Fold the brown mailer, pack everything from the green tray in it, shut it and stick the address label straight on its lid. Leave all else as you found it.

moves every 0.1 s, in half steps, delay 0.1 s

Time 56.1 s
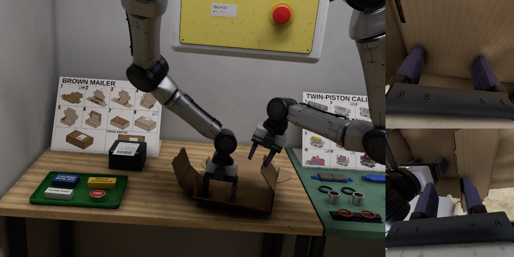C519 R559633556471596507593530477043e625585490 L531666557497599488597500475080e470568564

R499500498
hold
hold
R521466493498500492510
R542436489496500484500
R535450493497500486500
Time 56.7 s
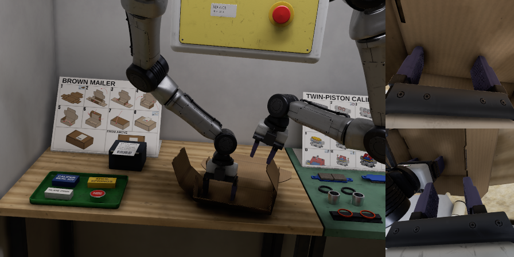C519 R562628555476597506594525477043e626585490 L531666557497599488597500475080e470568564

R512482496
hold
hold
hold
hold
hold
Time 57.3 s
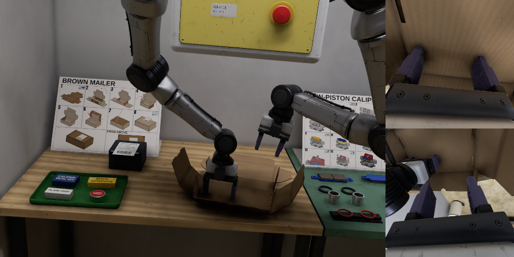C519 R565624555480598505595521476053e629584491 L531666557497599488597500475080e470568564

hold
R502500499
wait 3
R524514532488500499470
R550526564477498499500
R561530583472498499500
